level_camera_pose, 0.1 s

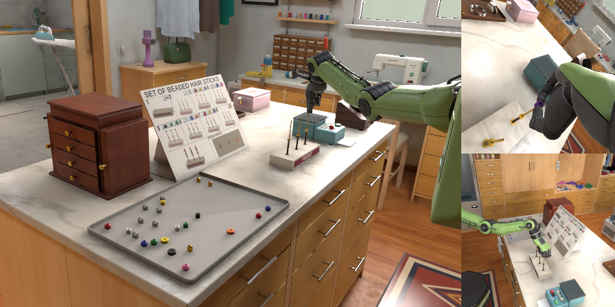R 301 389 1444, 0 100 -1, 15 0 99, 2, tips 18 34 106, 18 57 108, 6 45 64, -10 42 58. Base. Camera 551, 1 36 93, 100 -4 0
R575597611500600499515500599002t500500500i500500500m500500500r500500500 B500500500

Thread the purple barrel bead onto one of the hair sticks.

R575599611500600500515500599000t500504499i501496498
